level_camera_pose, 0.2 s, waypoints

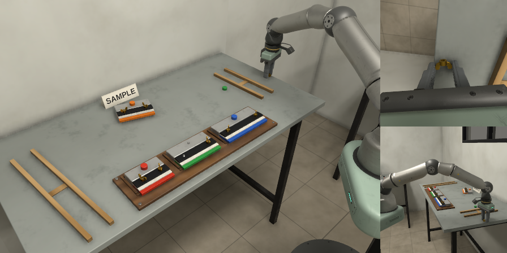R 361 755 1385, 0 100 0, -61 0 -79, 31. Camera 768, 0 61 79, 100 0 0
R590689596500600500439500421031

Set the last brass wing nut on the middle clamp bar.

R590689596500600500438500422024
